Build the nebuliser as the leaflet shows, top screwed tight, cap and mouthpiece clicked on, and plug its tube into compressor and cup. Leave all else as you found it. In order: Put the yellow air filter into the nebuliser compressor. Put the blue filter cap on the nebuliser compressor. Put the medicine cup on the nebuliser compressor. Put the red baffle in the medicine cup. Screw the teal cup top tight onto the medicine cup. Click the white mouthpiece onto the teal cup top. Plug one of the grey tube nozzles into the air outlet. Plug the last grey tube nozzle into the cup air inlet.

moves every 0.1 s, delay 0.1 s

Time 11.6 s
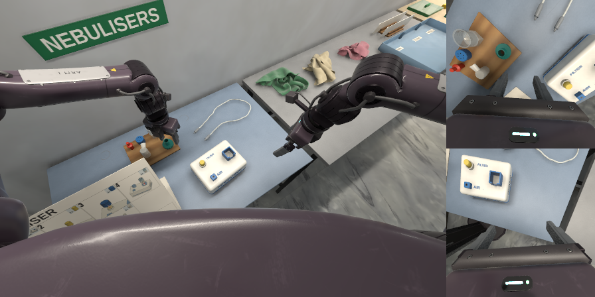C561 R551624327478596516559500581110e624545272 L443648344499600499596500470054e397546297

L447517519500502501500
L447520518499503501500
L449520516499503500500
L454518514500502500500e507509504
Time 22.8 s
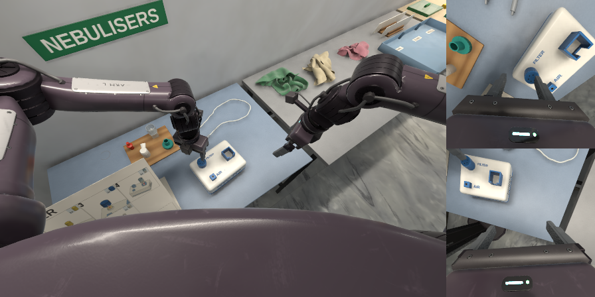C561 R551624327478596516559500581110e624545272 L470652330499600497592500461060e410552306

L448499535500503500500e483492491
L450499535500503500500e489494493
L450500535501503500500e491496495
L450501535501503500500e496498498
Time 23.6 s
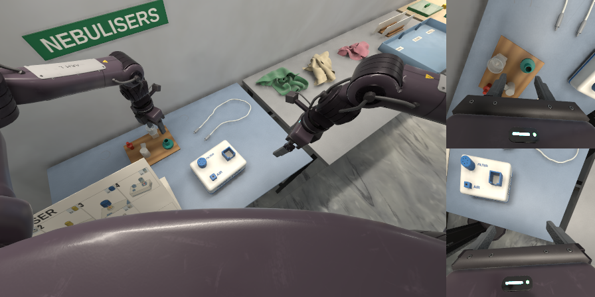C561 R551624327478596516559500581110e624545272 L427652361500600499588499452060e401548300

L473501520
L483500512501501500500
L492499505
hold
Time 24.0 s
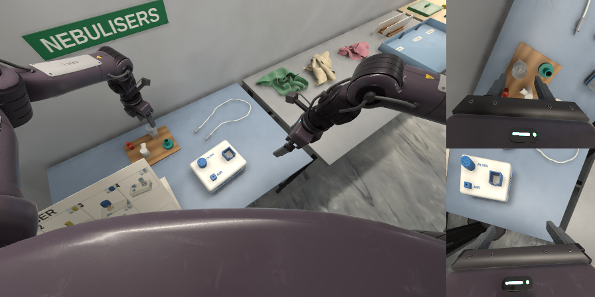C561 R551624327478596516559500581110e624545272 L416653369501600500586499449060e405550302

hold
hold
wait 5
L501499498
hold
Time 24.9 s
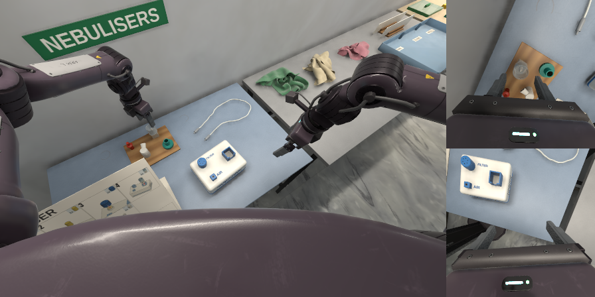C561 R551624327478596516559500581110e624545272 L416653369500600500586500449060e405550302

hold
hold
L500509498
L500518498
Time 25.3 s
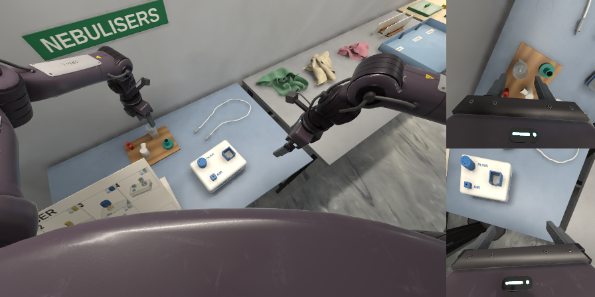C561 R551624327478596516559500581110e624545272 L416653369500600500586500449060e405550302

L500524497
L500525498
L500521498
L500514498e510509504
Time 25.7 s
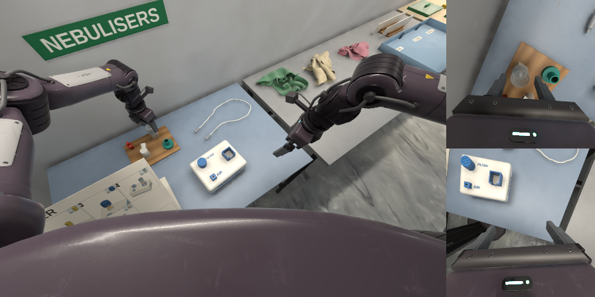C561 R551624327478596516559500581110e624545272 L416664369500600500586500449060e407556303

L500506498e508503504
hold
hold
L500499499500500500478
hold
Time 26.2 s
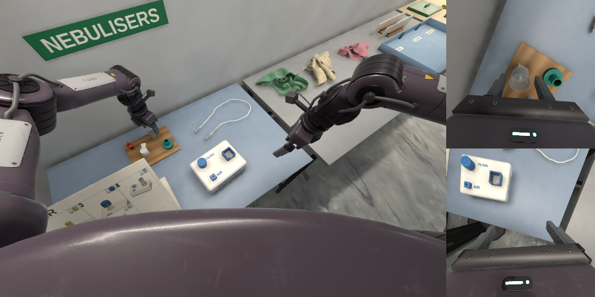C561 R551624327478596516559500581110e624545272 L416667369500600500586500449060e409558304

L500500498
hold
hold
hold
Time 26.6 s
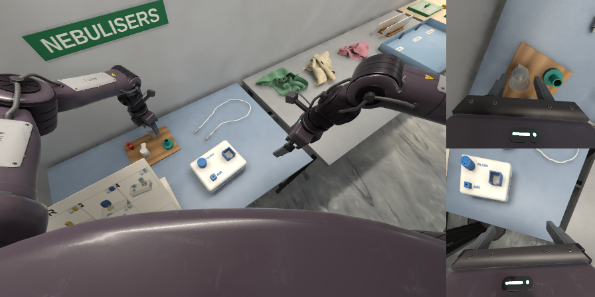C561 R551624327478596516559500581110e624545272 L416667369500600500586500449050e409558304

hold
hold
L501487498500501500497
L503476497500503500500
L511473494500511500500
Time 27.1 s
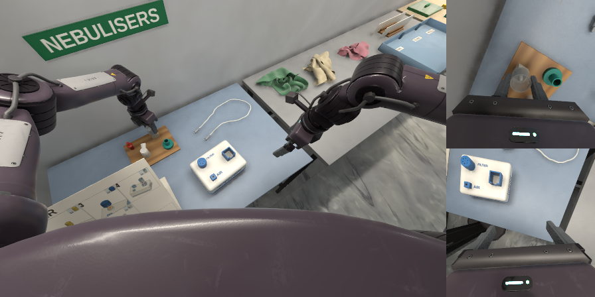C561 R551624327478596516559500581110e624545272 L416665369500600500586500448041e409557304

L520477490500520500500
L528481488500527501500
L533485486500532500500
L535487486500534500500e503493502
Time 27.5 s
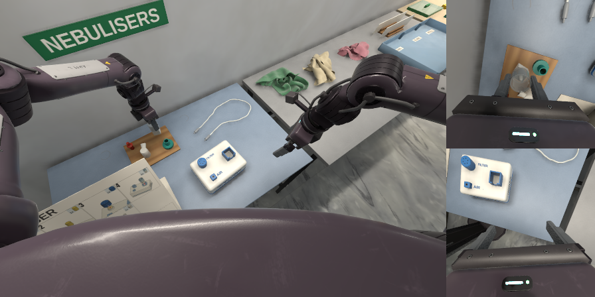C561 R551624327478596516559500581110e625545272 L424655366500600500568500427041e405548303

L535487486500534500500e506492503
L535488485499534500500e512488506
L535487485499534500500e515486507
L534487485500534500500
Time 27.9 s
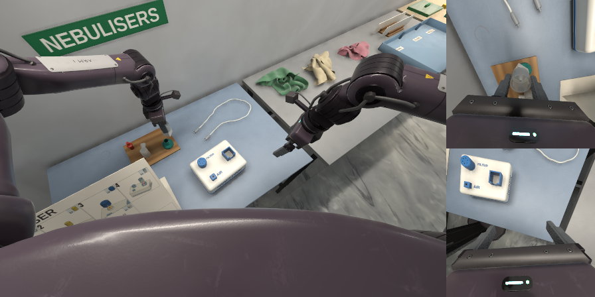C561 R551624327478596516559500581110e624545272 L440650360500600500523500403041e407543304

L534488485500533500500
L534489485499533500500
L534489485499534499500
L535490485500534499500
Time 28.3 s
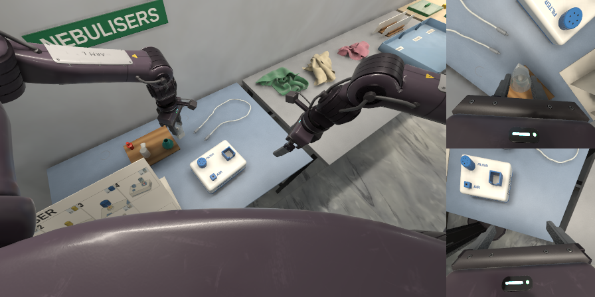C561 R551624327478596516559500581110e624545272 L455645354499600500472499404041e412537306

L535491485500533500500e524488507
L535492484500533500500e525486506
L535491485500534499500
L534492484500534499500
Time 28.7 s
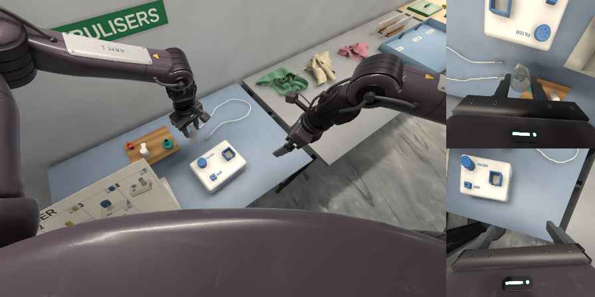C561 R551624327478596516559500581110e624545272 L471641348499600500428499431041e421531308

L535493484500534500500
L535494484500533500500
L535494485500533499500
L535494484500534499500e531490500
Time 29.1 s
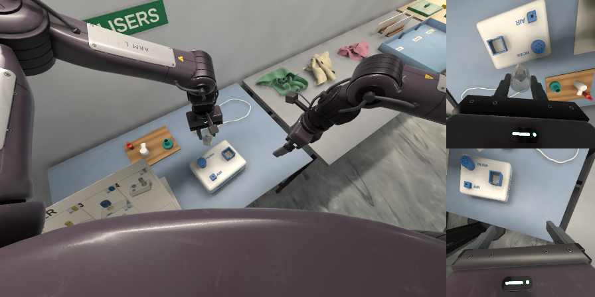C561 R551624327478596516559500581110e624545272 L486638341499600500403499476041e432527310

L534494484500533500500
L529496486500529500500
L523499488500524499500
L514506493500514499500
